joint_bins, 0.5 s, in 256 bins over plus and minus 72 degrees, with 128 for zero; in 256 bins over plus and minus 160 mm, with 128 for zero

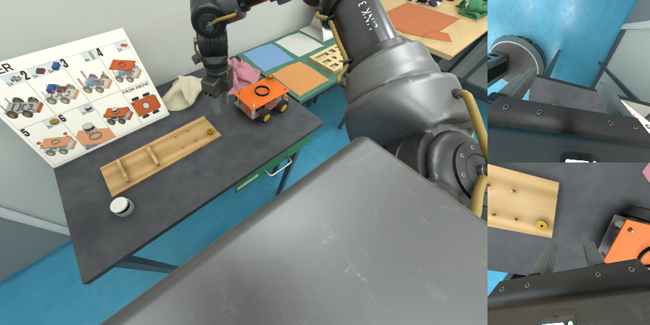R joints 113 29 -126 92 -65 19 -56, 572 -280 881, 0 0 -100, 46 -89 0, 45. L joints 135 52 -132 116 -74 21 -118, 450 400 962, 0 0 -100, 100 9 0, 110. Torso joints 643. Base. Head -36 58. Camera 106 -40 1325, 43 -31 -84, -58 -81 0

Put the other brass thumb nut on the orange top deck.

122 118 128 130 134 124 49 104 128 128 128 128 128 128 128 255 129 128 128 128 128 128
